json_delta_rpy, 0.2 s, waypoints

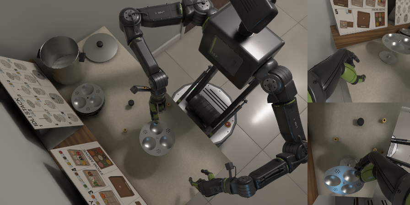R 472 -12 136, 44 70 -57, -27 -50 -82, 0, tips 15 37 123, 23 50 124, 6 50 125, -10 43 56, -22 42 51. L 490 290 103, -10 -61 -78, -99 15 1, 31, tips 15 -15 125, 15 -79 125, 6 -43 74, -10 -40 66, -21 -39 60. Base. Camera 761 267 1349, -26 -27 -93, -76 65 2

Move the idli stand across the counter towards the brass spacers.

{"right": {"position": {"x": 0.0, "y": 0.2, "z": -17.2}, "rotation": {"roll": -0.4, "pitch": 1.1, "yaw": 0.0}, "thumb": {"thumb_x": -2.7, "thumb_y": 17.9, "thumb_z": -7.1}, "index": {"index_x": -1.4, "index_y": -5.9, "index_z": -2.5}, "middle": {"middle_x": -1.2, "middle_y": -12.0, "middle_z": -7.1}, "ring": {"ring_x": -0.1, "ring_y": 0.2, "ring_z": -0.1}, "little": {"little_x": 0.7, "little_y": -0.8, "little_z": 0.7}}, "left": {"rotation": {"roll": 0.1, "pitch": 0.0, "yaw": 0.0}, "thumb": {"thumb_x": 0.1, "thumb_y": 0.2, "thumb_z": -0.1}, "middle": {"middle_x": -0.3, "middle_y": 0.0, "middle_z": -0.5}, "ring": {"ring_x": 0.0, "ring_y": 0.1, "ring_z": 0.0}, "little": {"little_x": 0.6, "little_y": -0.2, "little_z": -0.5}}, "base": {"forward": 0.0, "left": -0.1, "turn_left": 0.0}}
